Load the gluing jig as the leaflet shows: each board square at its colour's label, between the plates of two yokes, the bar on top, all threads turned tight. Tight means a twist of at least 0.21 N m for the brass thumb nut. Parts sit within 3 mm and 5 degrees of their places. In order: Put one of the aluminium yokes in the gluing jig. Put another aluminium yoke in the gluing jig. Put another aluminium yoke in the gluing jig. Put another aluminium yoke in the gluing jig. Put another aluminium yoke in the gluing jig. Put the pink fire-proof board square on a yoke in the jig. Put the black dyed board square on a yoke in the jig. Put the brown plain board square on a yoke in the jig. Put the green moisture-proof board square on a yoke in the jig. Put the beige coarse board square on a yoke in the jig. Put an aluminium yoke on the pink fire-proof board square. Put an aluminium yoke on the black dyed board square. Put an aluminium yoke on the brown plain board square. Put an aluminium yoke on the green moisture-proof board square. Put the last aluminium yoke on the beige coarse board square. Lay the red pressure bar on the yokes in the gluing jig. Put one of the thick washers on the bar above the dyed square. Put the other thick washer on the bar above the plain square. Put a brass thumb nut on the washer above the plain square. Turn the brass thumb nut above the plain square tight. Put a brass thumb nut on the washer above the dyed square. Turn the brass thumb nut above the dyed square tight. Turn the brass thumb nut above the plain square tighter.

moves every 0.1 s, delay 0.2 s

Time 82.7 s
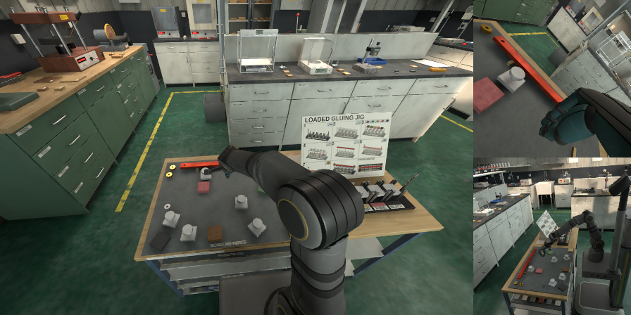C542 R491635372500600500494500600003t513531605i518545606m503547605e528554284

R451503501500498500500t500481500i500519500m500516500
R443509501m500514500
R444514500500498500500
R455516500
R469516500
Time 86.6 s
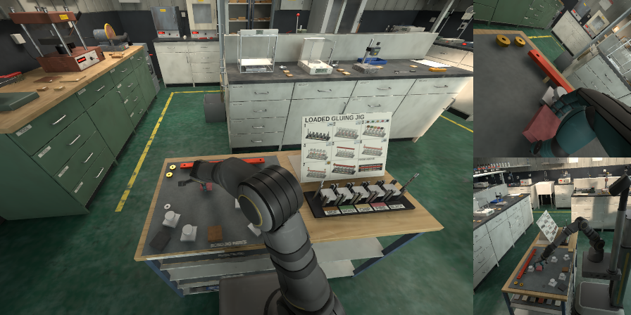C542 R471647372499600500491500600045t513509605i518567605m503567605e517560292

R570484503
R572486503
R572488504
R572489504
R572490504
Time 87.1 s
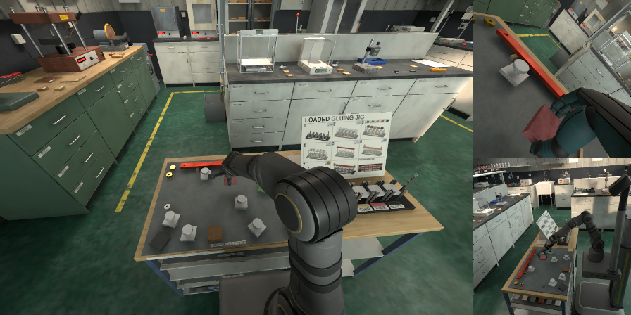C542 R499640373499600500491500600045t513509605i518567605m503567605e530554285

R572490503
R573491503
R573491502
R573492501
R573493499
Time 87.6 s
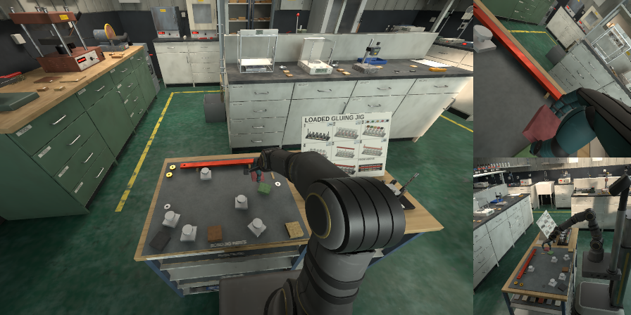C542 R528636375499600500491500600045t513509605i518567605m503567605e539552280

R572493498
R572494497
R572494495
R573495494
R572495492
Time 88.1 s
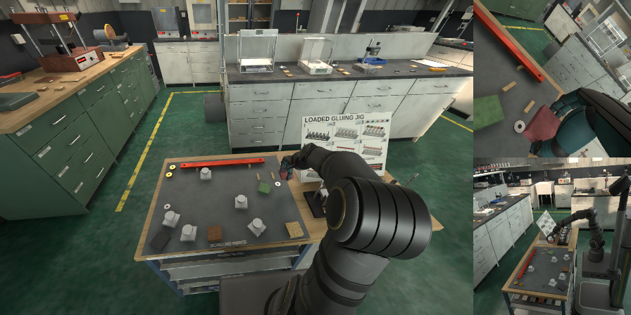C542 R558634374499600500491500600045t513509605i518567605m503567605e545553280

R572496491
R572496490
R571496490
R571496489
R571497488
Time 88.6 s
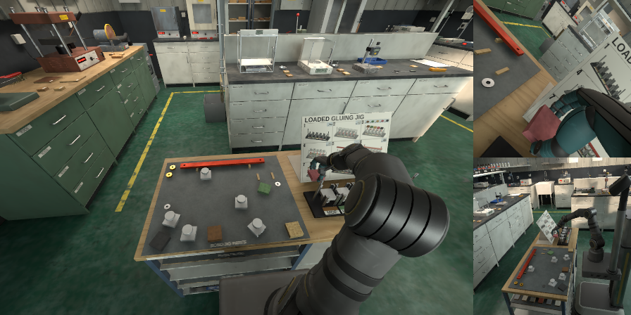C542 R587632370499600500491500600045t513509605i518567605m503567605e555556283

R571498487e536518506
R571499487
R571499487
R571500487
R570502488
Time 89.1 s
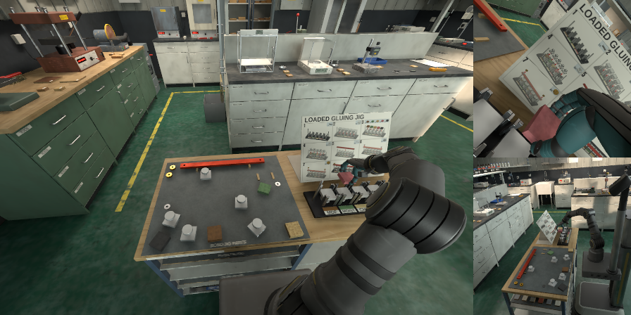C542 R616631365499600500491500600045t513509605i518567605m503567605e569563286

R566504490
R553508493
R537511495500500499500
R520509498
hold
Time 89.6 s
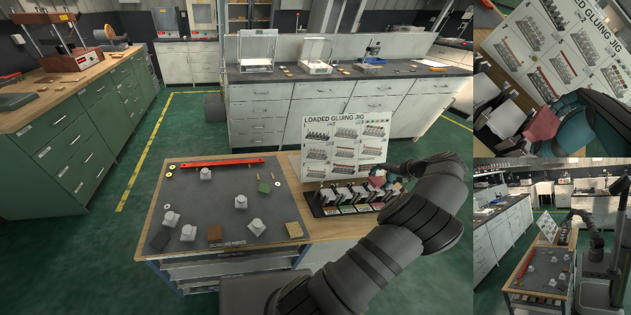C542 R641633361499600500491500600045t513509605i518567605m503567605e584579290

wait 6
R499500501
hold
hold
hold
R499501501500499500500
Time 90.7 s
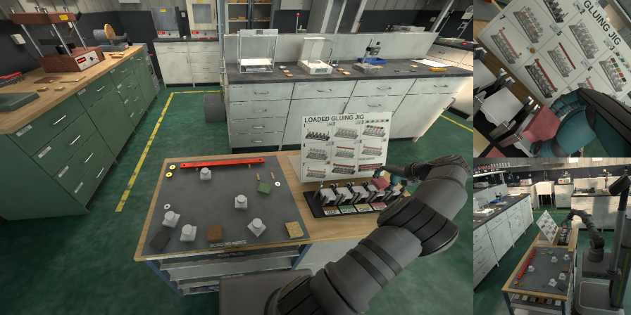C542 R643635361500600500491500600045t513509605i518567605m503567605e585581291

R498503502500498500500
R498505502
R499505501
R500505501
R500504500
R500503500
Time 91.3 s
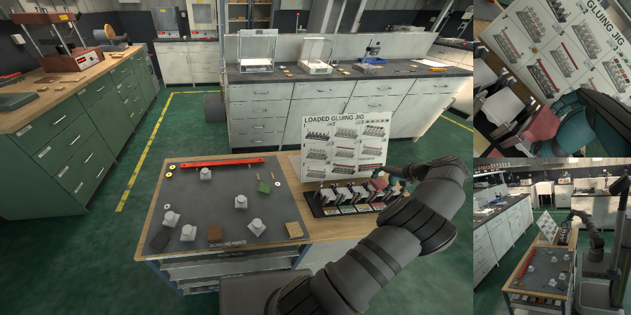C542 R643636362500600500489500599045t513509605i518567605m503567605e585582291

R499503500
hold
hold
hold
R500505501
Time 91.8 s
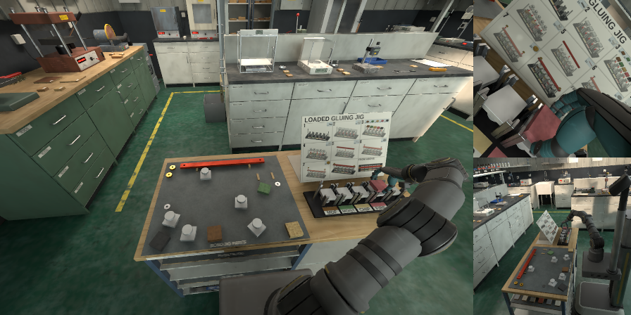C542 R643637362500600500489500599045t513509605i518567605m503567605e585582291

R500510501
R500513501
R500511500
R499507500
Rt500515498i499491499
hold
